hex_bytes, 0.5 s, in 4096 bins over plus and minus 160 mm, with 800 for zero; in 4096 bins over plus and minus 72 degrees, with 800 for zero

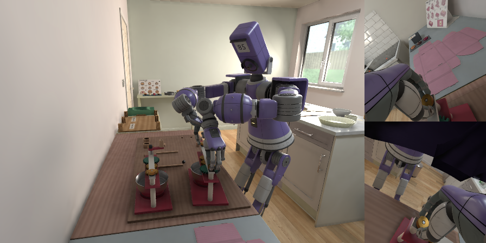R 103 363 905, 1 100 0, 100 -1 5, 22, tips 15 27 125, 24 64 125, 6 64 126, -10 40 66. L 110 363 676, 0 100 0, -27 0 96, 22, tips 15 -28 125, 24 -65 125, 7 -65 125, -10 -41 66. Base. Camera 542, 0 28 96, 100 0 0

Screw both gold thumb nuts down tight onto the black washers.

8078048057FB7F8D1DF568178DC7C27ED7B47E47F37B07D08008007D87FF7F680D7F97FAD25F2C8117557D17F782D7E97F481D7EE8008007E3800800800
